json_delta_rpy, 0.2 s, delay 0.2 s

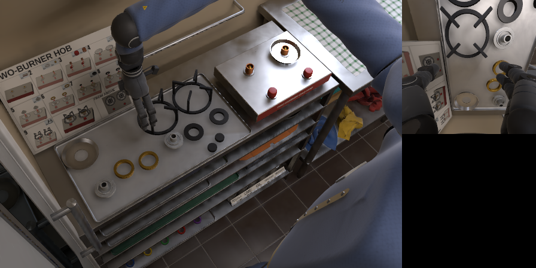R 806 13 134, 0 0 -100, -97 26 1, 131, tips 0 -78 176, 15 76 178, -15 76 178. Base. Camera 143 457 1229, 34 -40 -85, -71 -70 4

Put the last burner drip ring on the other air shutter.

{"arm": {"position": {"x": 12.3, "y": 46.3, "z": -6.6}, "rotation": {"roll": 0.2, "pitch": 0.1, "yaw": 7.2}}}
